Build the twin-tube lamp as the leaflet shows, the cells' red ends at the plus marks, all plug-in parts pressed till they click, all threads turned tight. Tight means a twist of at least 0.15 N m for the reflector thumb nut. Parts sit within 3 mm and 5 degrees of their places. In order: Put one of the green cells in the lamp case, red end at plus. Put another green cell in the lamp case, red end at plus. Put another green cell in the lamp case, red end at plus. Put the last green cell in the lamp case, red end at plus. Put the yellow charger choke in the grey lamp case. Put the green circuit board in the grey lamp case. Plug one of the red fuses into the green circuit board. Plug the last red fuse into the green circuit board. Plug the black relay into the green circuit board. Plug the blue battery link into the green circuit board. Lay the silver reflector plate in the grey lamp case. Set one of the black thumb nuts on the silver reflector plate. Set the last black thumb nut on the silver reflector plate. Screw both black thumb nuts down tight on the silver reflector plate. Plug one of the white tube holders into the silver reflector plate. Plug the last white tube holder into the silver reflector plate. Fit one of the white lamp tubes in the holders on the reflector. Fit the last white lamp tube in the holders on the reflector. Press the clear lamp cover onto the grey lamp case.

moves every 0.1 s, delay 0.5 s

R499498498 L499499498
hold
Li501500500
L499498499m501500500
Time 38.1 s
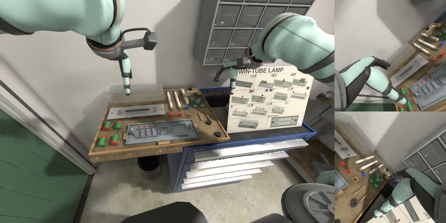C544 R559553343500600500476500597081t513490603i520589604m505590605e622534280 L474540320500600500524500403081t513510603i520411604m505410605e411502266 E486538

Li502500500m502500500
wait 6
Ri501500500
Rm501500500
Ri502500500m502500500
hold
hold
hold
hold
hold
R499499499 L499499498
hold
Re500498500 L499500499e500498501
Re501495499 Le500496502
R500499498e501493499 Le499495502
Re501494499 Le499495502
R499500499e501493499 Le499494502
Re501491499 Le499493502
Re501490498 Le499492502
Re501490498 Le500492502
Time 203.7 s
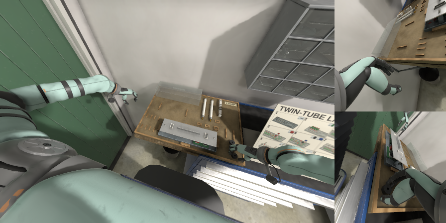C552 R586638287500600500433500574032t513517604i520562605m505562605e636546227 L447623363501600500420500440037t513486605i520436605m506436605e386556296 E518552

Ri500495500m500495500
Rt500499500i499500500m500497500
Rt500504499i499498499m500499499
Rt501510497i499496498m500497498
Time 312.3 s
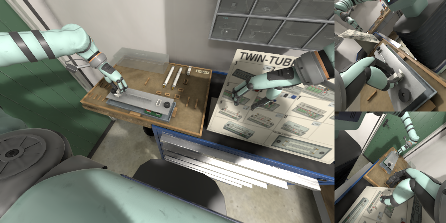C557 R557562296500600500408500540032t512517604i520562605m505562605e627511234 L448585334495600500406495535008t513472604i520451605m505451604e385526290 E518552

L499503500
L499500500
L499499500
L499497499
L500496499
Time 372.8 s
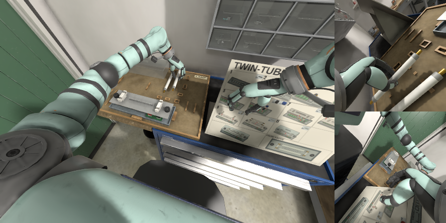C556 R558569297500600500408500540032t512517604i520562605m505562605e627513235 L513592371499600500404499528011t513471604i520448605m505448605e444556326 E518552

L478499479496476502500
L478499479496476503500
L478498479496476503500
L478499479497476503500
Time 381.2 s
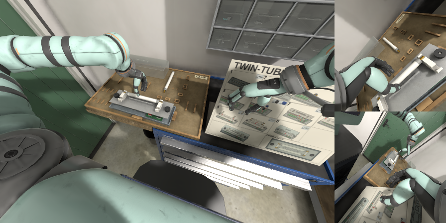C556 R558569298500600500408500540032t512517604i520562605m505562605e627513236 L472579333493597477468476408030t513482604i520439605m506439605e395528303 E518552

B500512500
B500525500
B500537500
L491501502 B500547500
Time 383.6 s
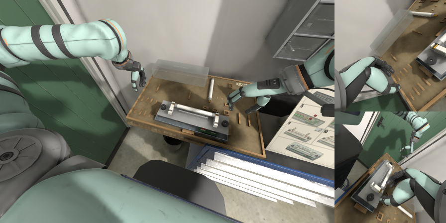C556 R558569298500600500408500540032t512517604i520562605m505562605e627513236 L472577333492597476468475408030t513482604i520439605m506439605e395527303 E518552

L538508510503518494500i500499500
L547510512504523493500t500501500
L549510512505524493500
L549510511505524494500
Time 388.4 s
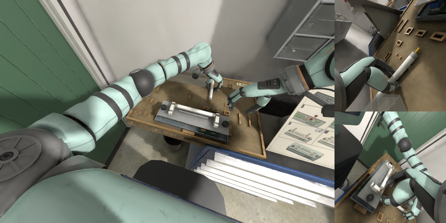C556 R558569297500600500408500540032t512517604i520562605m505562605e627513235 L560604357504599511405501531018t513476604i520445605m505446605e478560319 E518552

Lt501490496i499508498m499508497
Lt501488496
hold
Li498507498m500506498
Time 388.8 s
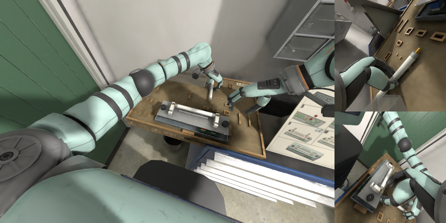C556 R558569297500600500408500540032t512517604i520562605m505562605e626513235 L560604357504599511405501531014t513473605i520447606m506446606e478560319 E518552

hold
L498499499
L498498499
L498492499
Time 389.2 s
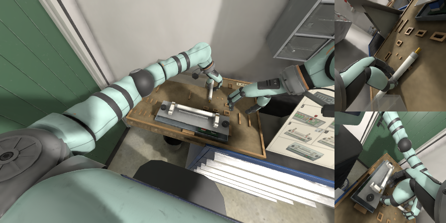C556 R558569297500600500408500540032t512517604i520562605m505562605e626513235 L560604357504599511405501531011t513472604i520449605m505448605e478560319 E518552

L498484499
L497471496500502500500
L495460493500504500500
L490458486501509500500
L486464480502515501500
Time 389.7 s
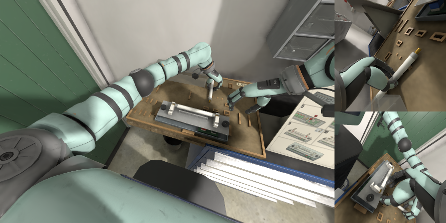C556 R558569297500600500408500540032t512517604i520562605m505562605e627513235 L560603357504599511405501531011t513472604i519449605m505449605e478560319 E518552

L483476477502519501500
L482488475501522501500
L482496474501523501500
L482498474502523501500
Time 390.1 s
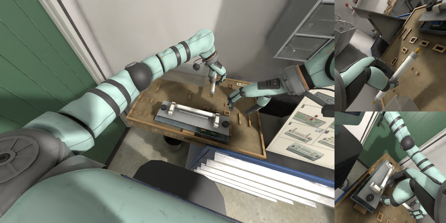C556 R558569297500600500408500540032t512517604i520562605m505562605e627513235 L558588354505599512408500538011t513472604i519449605m505449605e475554322 E518552

L482499474502523501500e489501502
L482499473502523501500
L482499473503523502500
L482499474503523502500
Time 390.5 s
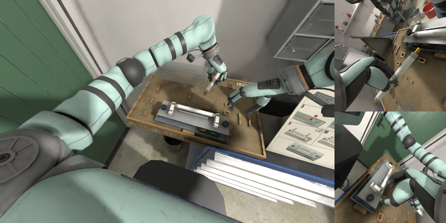C556 R558569297500600500408500540032t512517604i520562605m505562605e627513235 L551582344508599514424497565011t513472604i519449605m505449605e469554324 E518552

L482500474503523502500
L482500474503523502500
L482499474503522502500
L482499474503523502500
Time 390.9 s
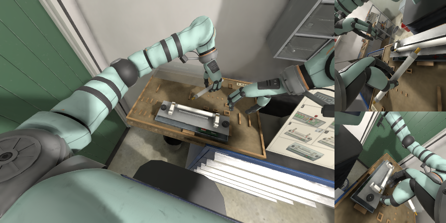C556 R558569297500600500408500540032t512517604i520562605m505562605e627513235 L544582333511598516450492586011t513472604i519449605m505449605e464555325 E518552

L482499474504523502500
L482500473504523502500
L482501473504522503500
L483502474504521503500t500489496m500505498
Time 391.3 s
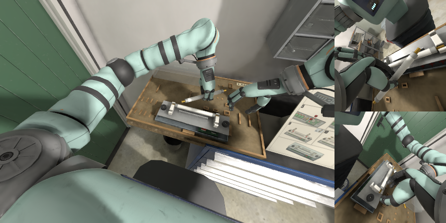C556 R558569297500600500408500540032t512517604i520562605m505562605e627513235 L537582322515597517482486597011t513472604i519449605m505449605e461555326 E518552

L486507480503516502500
L491510487501509501500
L495508493500504500500
L497504497
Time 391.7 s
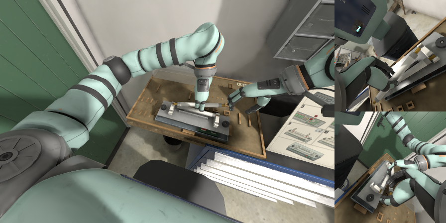C556 R558569298500600500408500540032t512517604i520562605m505562605e627513235 L529582310518597518517479596011t513472604i519449605m505449605e459553326 E518552

hold
L499499499
hold
hold
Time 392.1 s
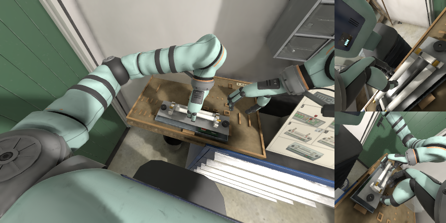C556 R558569298500600500408500540032t512517604i520562605m505562605e627513236 L525586305519596519532476592011t512473604i519449605m505449605e458554326 E518552

hold
hold
hold
L500499500
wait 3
L498501499
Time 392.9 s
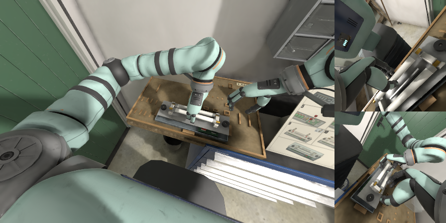C556 R558569298500600500408500540032t512517604i520562605m505562605e627513236 L525587304519596518532476592011t512473604i519449605m505449605e458555326 E518552

L497503500500499499500
L498505500
L498507499
L499507499
L499506499
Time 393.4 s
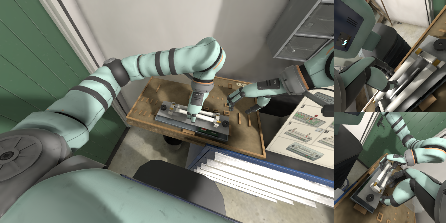C556 R558569298500600500408500540032t512517604i520562605m505562605e627513236 L526587305519596518532476592011t512473604i519449605m505449605e458555326 E518552

L499504499
L499502499
hold
hold
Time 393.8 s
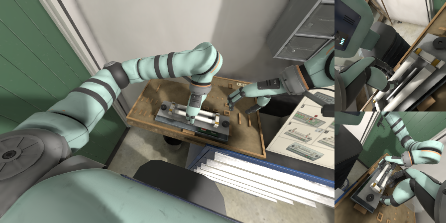C556 R558569298500600500408500540032t512517604i520562605m505562605e627513236 L525590305520596518531476592011t512472604i519449605m505449605e457558325 E518552

hold
Lt501494498i500503499m500502499
Lt500501500i500501500m500501500
L499499500i500499500m500499500
Lt500501500i500498500m500498500
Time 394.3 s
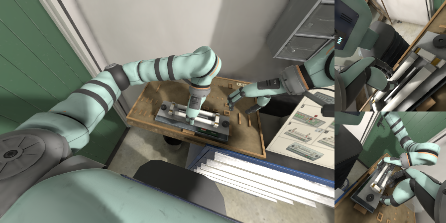C556 R558569298500600500408500540032t512517604i520562605m505562605e627513236 L525592305520596518531476592011t512473604i519449605m505449605e457559325 E518552

Lt500502500i500497500m500497500
Lt500504500i500497500m500497500
Lt500508501i500494500m500495500
Lt500510501
Lt501511501m500497500
Lt501512501
Lt501509501
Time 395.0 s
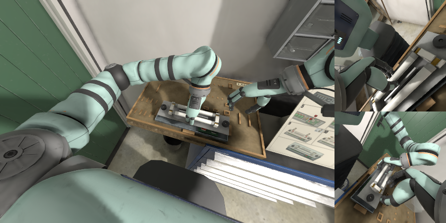C556 R558569298500600500408500540032t512517604i520562605m505562605e627513236 L525592305520596518531476592015t512474603i520446605m505446605e457559325 E518552

L499498499t500500501
L499497498t500496500
L498495499e501501500
L498491499
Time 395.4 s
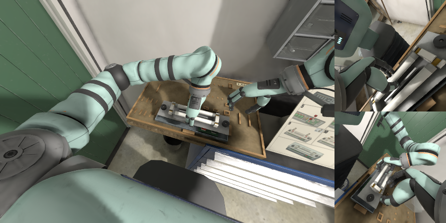C556 R558569298500600500408500540032t512517604i520562605m505562605e627513236 L525592305520596518531476592026t513480604i520441605m505441605e457559326 E518552

L499487499
L499483506498494500500
L498479517496483498500
L497481524494474497500
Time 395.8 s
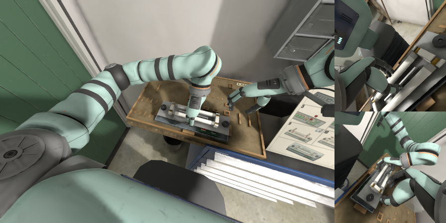C556 R558569298500600500408500540032t512517604i520562605m505562605e627513235 L525591305520596518531476592029t513482605i520441605m505441605e457559325 E518552

L496489528492470497500
L496496529492468496500
L497498529493468496500
L497499528493468497500e482512497
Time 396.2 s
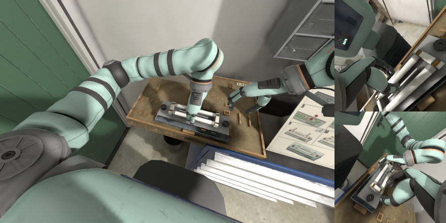C556 R558568298500600500408500540032t512517604i520562605m505562605e627513236 L525585307519597518524478594028t513481604i520441605m505441605e455555326 E518552

L497499528494467498500e484510497
L497499528494467498500e484508497
L497499529494468497500
L497498529495468498500
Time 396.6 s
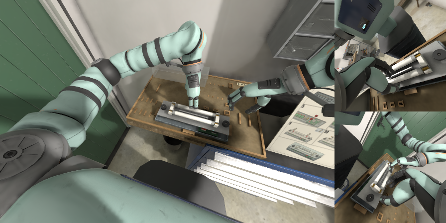C556 R558568297500600500408500540032t512517604i520562605m505562605e627513235 L524581319516598515478489597028t513481604i520441605m505441605e446557326 E518552

L497499528495467498500
L498499528495467498500
L498498528495467499500
L497498528496467499500
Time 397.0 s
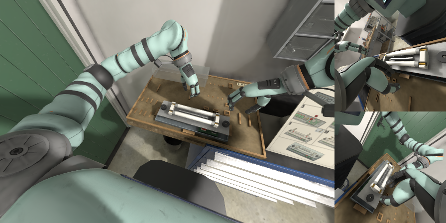C556 R558568297500600500408500540032t512517604i520562605m505562605e627513235 L523582332512599511433500574028t513481604i520441605m505441605e438560325 E518552

L498499528496467499500
L498499528496467500500
L498498527497467500500
L498498528498467500500
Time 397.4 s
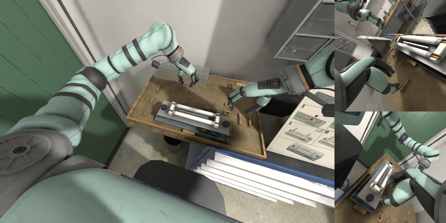C556 R558568297500600500408500540032t512517604i520562605m505562605e627513235 L523582346509599508406506532028t513481604i520441605m505441605e433560324 E518552

L498499528497467501500
L498498528497467501500
L498498528498466501500
L498499527498466502500
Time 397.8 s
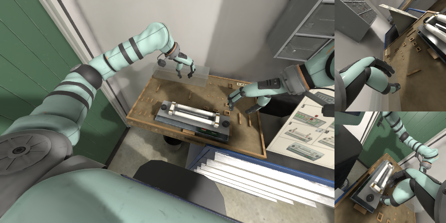C556 R558568297500600500408500540032t512517604i520562605m505562605e627513235 L522581359506600505402507481028t513481604i520441605m505441605e432557324 E518552

L498499528499467502500
L499499525500471502500
L499502519500478502500
L499503511500487501500
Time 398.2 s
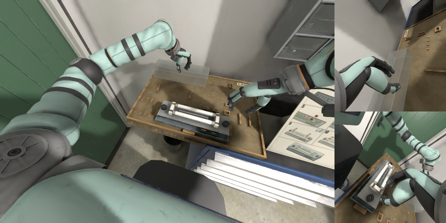C556 R558568297500600500408500540032t512517604i520562605m505562605e627513235 L521581372504600502424504435028t513481604i520441605m505441605e436552326 E518552

L499503503500495501500
L499501499
hold
L499499499501500500500
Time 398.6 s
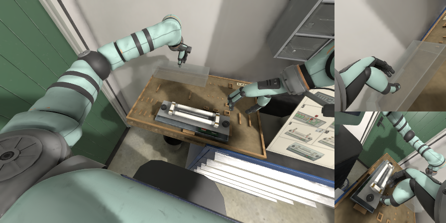C556 R558568297500600500408500540032t512517604i520562605m505562605e627513235 L520582384501600500461500408028t513481604i520441605m505441605e446548327 E518552

hold
hold
L500498498
hold
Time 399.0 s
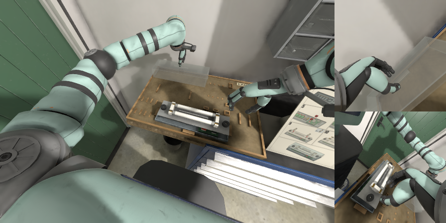C556 R558568297500600500408500540032t512517604i520562605m505562605e627513235 L520584386500600499468499405028t513481604i520441605m505441605e447549327 E518552

hold
hold
hold
L500505499t500498500i500503500m500503500
